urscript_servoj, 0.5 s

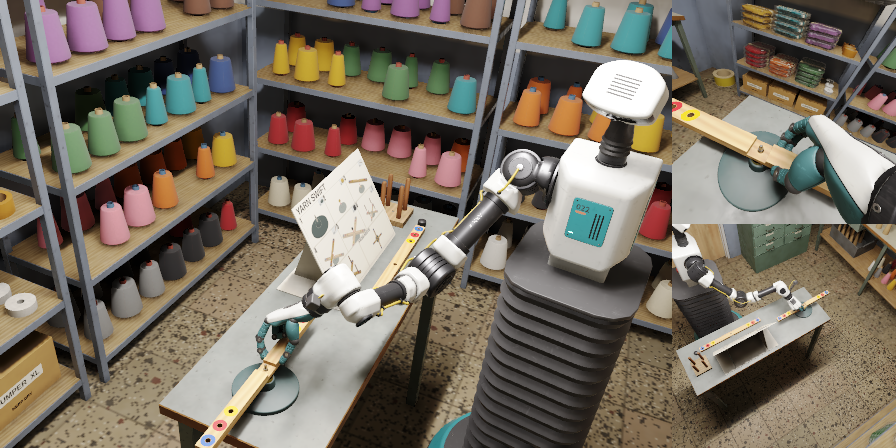R joints 37 22 71 -11 -74 79, 615 -492 69, 41 7 -91, 20 -98 2, 26, tips 16 28 124, 24 69 125, 8 68 125, -10 43 56, -22 42 51. Torso joints 354. Base. Camera 1430 119 1044, -74 -43 -52, -53 84 6
servoj([0.6465, 0.3770, 1.2342, -0.1990, -1.2851, 1.3843])
rq_move(187)
set_thumb([0.016, 0.028, 0.124])
set_index([0.024, 0.069, 0.125])
set_middle([0.008, 0.068, 0.125])
set_ring([-0.010, 0.043, 0.056])
set_little([-0.022, 0.042, 0.051])
set_torso([0.354])
set_base([0.000, 0.000, 0.0000])

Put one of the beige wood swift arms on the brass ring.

servoj([0.6392, 0.3765, 1.2368, -0.1992, -1.2795, 1.3878])
rq_move(226)
set_thumb([0.019, 0.065, 0.107])
set_index([0.022, 0.054, 0.120])
set_middle([0.006, 0.046, 0.116])
set_ring([-0.010, 0.044, 0.055])
set_little([-0.021, 0.041, 0.051])
set_base([0.000, 0.000, 0.0001])
